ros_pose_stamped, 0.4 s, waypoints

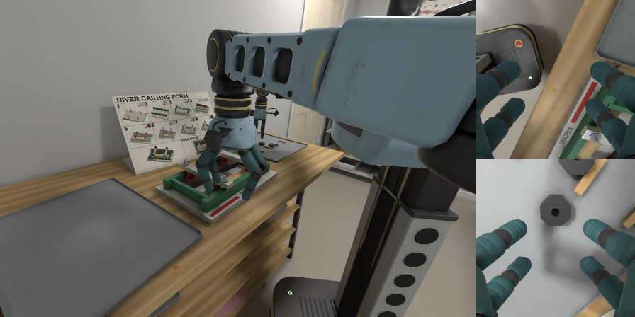R 340 -483 66, 0 0 -100, 5 100 0, 45, tips 19 -31 131, 19 30 131, -19 30 131, -19 -31 131. L 393 237 172, 0 0 -100, 98 -22 0, 56, tips 19 36 131, 19 -36 131, -19 -36 131, -19 36 131. Base. Camera 351 587 376, 8 -92 -39, -99 -10 4
right_pose: {position: {x: 0.3401, y: -0.4832, z: 0.0664}, orientation: {x: -0.023, y: -1.000, z: -0.001, w: 0.002}}
right_gripper: {position: 0.0447}
right_thumb: {thumb_x: 0.0185, thumb_y: -0.0309, thumb_z: 0.1313}
right_index: {index_x: 0.0186, index_y: 0.0301, index_z: 0.1308}
right_middle: {middle_x: -0.0186, middle_y: 0.0303, middle_z: 0.1309}
right_ring: {ring_x: -0.0186, ring_y: -0.0305, ring_z: 0.1309}
left_pose: {position: {x: 0.3934, y: 0.2367, z: 0.1716}, orientation: {x: -0.781, y: -0.624, z: 0.000, w: 0.001}}
left_gripper: {position: 0.0555}
left_thumb: {thumb_x: 0.0185, thumb_y: 0.0355, thumb_z: 0.1307}
left_index: {index_x: 0.0186, index_y: -0.0362, index_z: 0.1307}
left_middle: {middle_x: -0.0186, middle_y: -0.0360, middle_z: 0.1308}
left_ring: {ring_x: -0.0186, ring_y: 0.0356, ring_z: 0.1308}
base: {forward: 0.0000, left: 0.0000, turn_left: 0.000}

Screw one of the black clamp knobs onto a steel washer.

right_pose: {position: {x: 0.3399, y: -0.4828, z: 0.0308}, orientation: {x: -0.023, y: -1.000, z: -0.001, w: 0.002}}
right_gripper: {position: 0.0445}
right_thumb: {thumb_x: 0.0185, thumb_y: -0.0306, thumb_z: 0.1310}
right_index: {index_x: 0.0186, index_y: 0.0296, index_z: 0.1311}
right_middle: {middle_x: -0.0186, middle_y: 0.0298, middle_z: 0.1311}
right_ring: {ring_x: -0.0186, ring_y: -0.0301, ring_z: 0.1312}
left_pose: {position: {x: 0.3933, y: 0.2366, z: 0.1716}, orientation: {x: -0.781, y: -0.624, z: 0.001, w: 0.001}}
left_gripper: {position: 0.0562}
left_index: {index_x: 0.0186, index_y: -0.0365, index_z: 0.1307}
left_middle: {middle_x: -0.0186, middle_y: -0.0363, middle_z: 0.1309}
left_ring: {ring_x: -0.0186, ring_y: 0.0359, ring_z: 0.1308}
base: {forward: 0.0001, left: -0.0001, turn_left: 0.000}
